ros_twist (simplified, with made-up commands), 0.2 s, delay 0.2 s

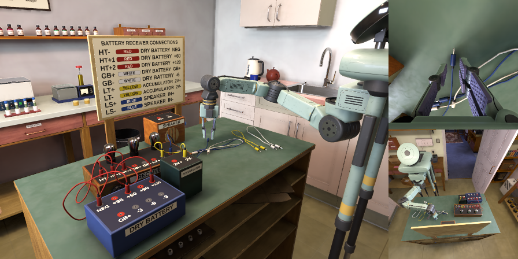R 705 244 39, 0 1 -100, -72 -69 -1, 25. Base. Camera -72 1071 482, 68 -64 -35, -68 -73 1

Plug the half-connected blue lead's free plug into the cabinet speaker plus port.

twist: {linear: {x: -0.010, y: 0.001, z: -0.040}, angular: {x: 0.00, y: 0.00, z: 0.00}}
gripper: {position: 0.018}
cmd_vel: {linear: {x: 0.000, y: 0.000}, angular: {z: 0.00}}
